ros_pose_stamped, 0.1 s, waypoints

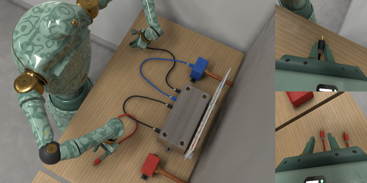R 443 -316 927, -16 -52 -84, -96 27 1, 44. L 285 331 863, -52 -11 -84, -21 98 1, 21. Base. Camera 708 -504 2415, -16 35 -92, 88 47 2
right_pose: {position: {x: 0.4425, y: -0.3157, z: 0.9268}, orientation: {x: 0.579, y: -0.764, z: 0.167, w: 0.230}}
right_gripper: {position: 0.0441}
left_pose: {position: {x: 0.2847, y: 0.3310, z: 0.8627}, orientation: {x: 0.105, y: -0.955, z: 0.026, w: 0.278}}
left_gripper: {position: 0.0211}
base: {forward: 0.0000, left: 0.0000, turn_left: 0.000}

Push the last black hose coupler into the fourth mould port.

right_pose: {position: {x: 0.4434, y: -0.3163, z: 0.9259}, orientation: {x: 0.581, y: -0.763, z: 0.169, w: 0.229}}
left_pose: {position: {x: 0.2879, y: 0.3209, z: 0.8868}, orientation: {x: 0.168, y: -0.945, z: 0.044, w: 0.277}}
left_gripper: {position: 0.0001}
base: {forward: 0.0002, left: 0.0000, turn_left: 0.000}
